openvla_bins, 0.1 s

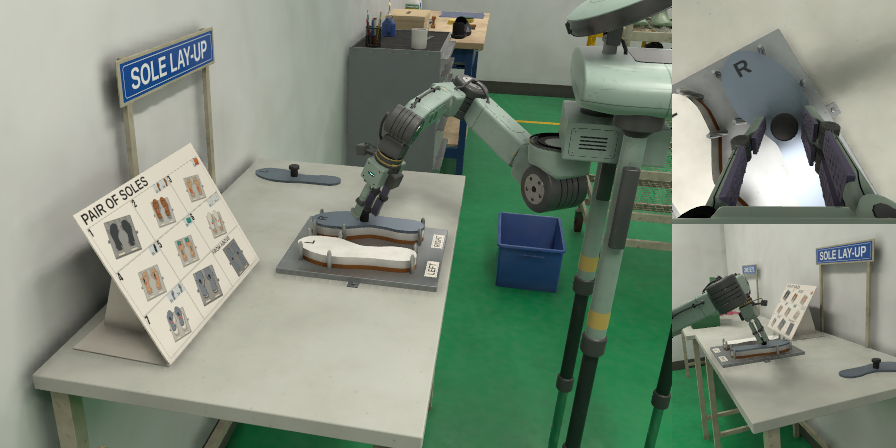R 70 -38 1652, -31 72 62, 68 -29 67, 44. Base. Camera 712, 1 -92 -40

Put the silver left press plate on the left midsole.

128 119 125 128 128 128 93 128 128 128
